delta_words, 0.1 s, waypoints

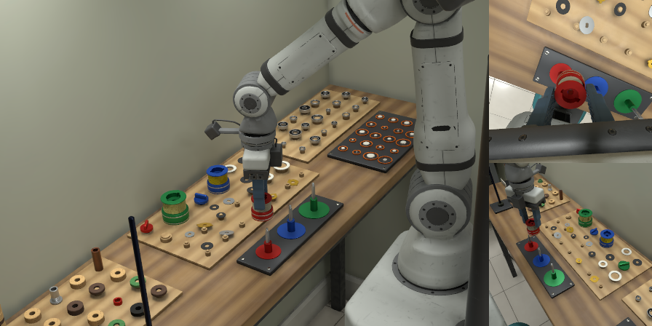R -27 864 1359, -1 100 1, 12 -1 99, 41. Camera 994, -3 50 87, 100 7 0

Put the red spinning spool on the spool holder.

R right 7 down 5 near 22 ccw 10 close 5
